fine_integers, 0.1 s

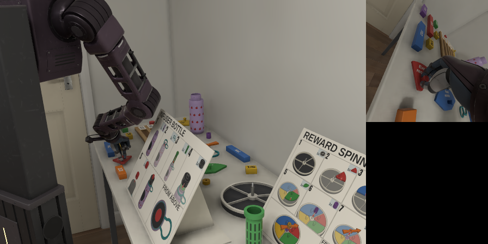R 390 81 27, 10 -18 -98, 89 46 1, 6, tips 13 31 104, 20 50 105, 5 49 104, -8 33 52, -17 33 47. Base. Camera -594 -854 596, 80 52 -31, 53 -85 -5
38992,8145,2740,15350,25231,-1551,597,1286,3080,10350,2014,5003,10495,537,4872,10421,-830,3350,5201,-1726,3285,4685,0,0,0

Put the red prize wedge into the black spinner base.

39023,8188,4386,15349,25230,-1566,0,1296,3454,10252,1912,4658,10396,519,4523,10281,-830,3349,5005,-1728,3287,4489,-2,3,2
